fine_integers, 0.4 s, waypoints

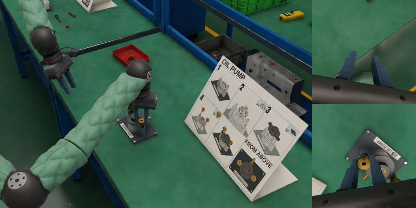R 831 -408 76, 0 0 -100, -87 50 0, 23. L 618 -198 136, 26 -21 -94, -62 -78 0, 32. Camera 536 -1365 966, 27 73 -63, 94 -35 -1
83100,-40752,7645,-15774,27153,4,2317,61767,-19774,13599,28216,-9909,4899,3165

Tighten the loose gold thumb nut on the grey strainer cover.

83143,-40641,7613,-16313,26841,37,3417,61820,-19694,13583,28206,-9912,4903,3165
